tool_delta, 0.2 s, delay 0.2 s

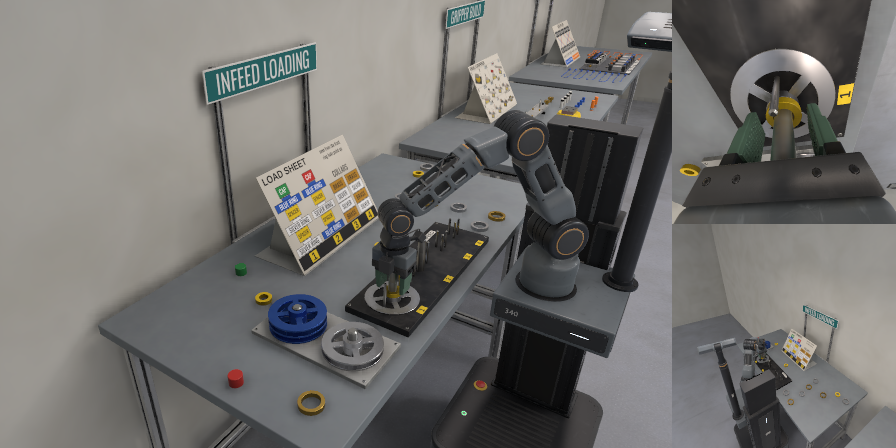R 132 757 1074, 1 100 0, 82 -1 -57, 54. Base. Camera 824, -1 48 88, 100 1 0

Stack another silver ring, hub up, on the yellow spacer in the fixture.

R490500482500500500501 B500500500
